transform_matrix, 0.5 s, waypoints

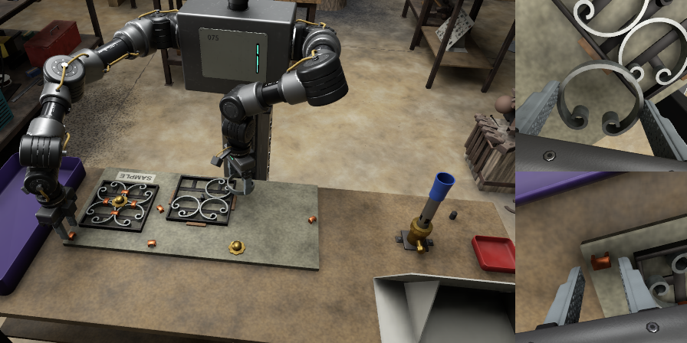R 656 -378 919, 0 0 -100, -100 -2 0, 38. L 412 71 955, 0 0 -100, -77 -64 0, 86. Base. Camera 1251 243 1798, -72 -10 -68, -16 99 2
right matrix: 0.016 -1.000 0.004 0.656 -1.000 -0.016 0.000 -0.378 0.000 -0.004 -1.000 0.919; gripper: 0.038
left matrix: 0.638 -0.770 -0.001 0.412 -0.770 -0.638 0.003 0.071 -0.003 -0.001 -1.000 0.955; gripper: 0.086
base: 0.000 0.000 0.000

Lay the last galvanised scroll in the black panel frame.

right matrix: 0.021 -1.000 -0.001 0.656 -1.000 -0.021 0.000 -0.378 0.000 0.001 -1.000 0.920
left matrix: 0.992 0.127 -0.004 0.410 0.127 -0.992 0.004 -0.021 -0.004 -0.004 -1.000 0.953; gripper: 0.075
base: 0.000 0.000 0.001
